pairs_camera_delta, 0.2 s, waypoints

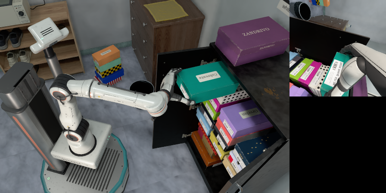R 212 -38 1191, 85 4 52, -33 -72 60, 136, tips 22 -25 169, 30 159 171, 6 158 172, -17 164 163, -40 150 144. Base. Camera 1870, 0 -64 -77

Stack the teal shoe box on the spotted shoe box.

position x=+32 y=-6 z=+8 rotation rx=+0.4 ry=+1.1 rz=-0.2 thumb thumb_x=-7 thumb_y=+31 thumb_z=+6 index index_x=-1 index_y=-22 index_z=+7 middle middle_x=-1 middle_y=-10 middle_z=+1 ring ring_x=+2 ring_y=-13 ring_z=+5 little little_x=+0 little_y=+2 little_z=-1 | base forward=+0 left=+0 turn_left=+0.0
